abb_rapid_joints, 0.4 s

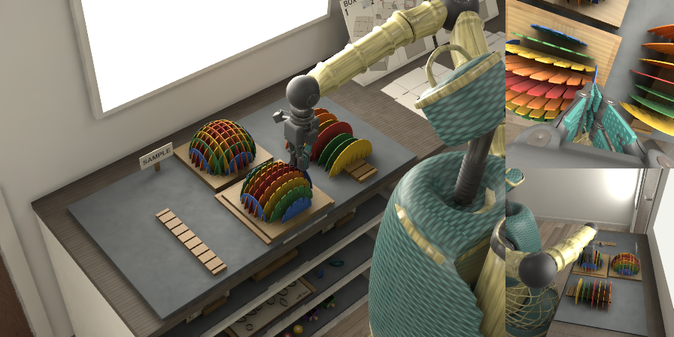R joints 119 31 72 123 111 75 -97, 549 5 875, 0 0 -100, 5 -100 0, 2. Torso joints 450. Base. Camera -450 907 2063, 59 -44 -67, -60 -80 0
MoveAbsJ [119.4,30.8,72.1,123.2,110.5,75.4,-97.1], vmax, fine, tool0;
g_MoveTo 1.9;
Set_torso [450.5];
Set_base [0.0,0.0,0.0];

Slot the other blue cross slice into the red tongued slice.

MoveAbsJ [119.9,31.0,72.6,123.0,111.3,75.9,-97.4], vmax, fine, tool0;
g_MoveTo 16.0;
